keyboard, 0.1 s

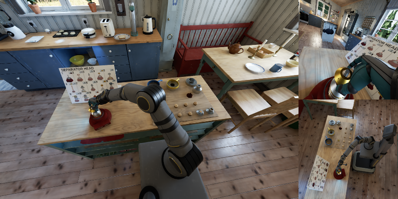R -389 581 377, -37 90 -24, -76 -15 63, 35, tips 13 6 104, 13 71 105, 5 36 60. Base. Head -8 52. Camera 724, 0 79 62, 100 0 0

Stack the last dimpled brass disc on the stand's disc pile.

> x4
